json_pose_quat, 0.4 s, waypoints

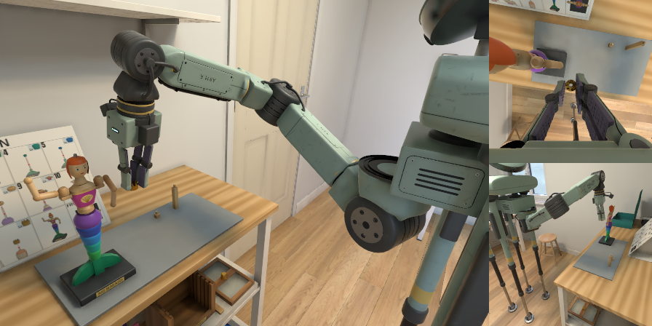R 682 226 234, 21 1 -98, 5 -100 0, 18. Base. Camera 214 548 498, 48 -79 -39, -84 -54 5
{"arm": {"position": [0.682, 0.226, 0.234], "rotation": [0.003, -0.994, -0.023, -0.104], "gripper": 0.018}, "base": [0.000, 0.000, 0.000]}

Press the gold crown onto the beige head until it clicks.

{"arm": {"position": [0.687, 0.277, 0.311], "rotation": [-0.001, -0.995, 0.002, -0.101], "gripper": 0.000}}
